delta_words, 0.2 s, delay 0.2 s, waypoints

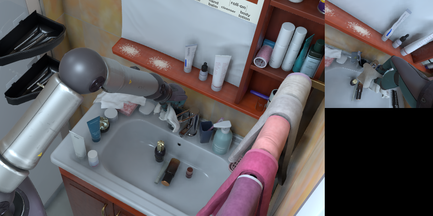R 70 1158 873, -4 100 -2, 71 4 71, 0, tips 15 36 125, 24 48 125, 6 51 126, -10 43 56, -22 42 51. Camera 1542, 3 80 60, 100 -4 0

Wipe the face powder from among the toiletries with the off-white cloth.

R left 48 up 99 away 49 tipaway 2 ccw 5 tipright 2t507545474i492479488m498477485r500499501l501499501
